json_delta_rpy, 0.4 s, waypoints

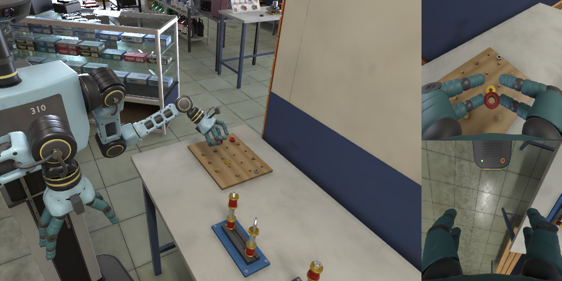R 412 -8 292, 0 0 -100, 0 100 0, 112, tips 19 -66 131, 19 66 131, -19 66 131, -19 -66 131. L 203 632 123, 66 44 -61, 56 -83 0, 18, tips 19 17 109, 19 -17 109, -19 -18 110, -19 18 110. Base. Camera 883 -94 802, -60 57 -57, 67 74 3

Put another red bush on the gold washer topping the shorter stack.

{"right": {"position": {"x": 0.0, "y": -0.1, "z": 0.0}, "rotation": {"roll": 0.1, "pitch": 0.0, "yaw": 0.0}}, "left": {"position": {"x": 137.1, "y": -40.7, "z": 44.4}, "rotation": {"roll": 0.3, "pitch": -0.7, "yaw": 8.1}, "thumb": {"thumb_x": 0.0, "thumb_y": -0.1, "thumb_z": -0.3}, "index": {"index_x": 0.0, "index_y": 0.1, "index_z": -0.5}, "middle": {"middle_x": 0.0, "middle_y": 4.7, "middle_z": -2.4}, "ring": {"ring_x": 0.0, "ring_y": -6.1, "ring_z": -3.1}}}
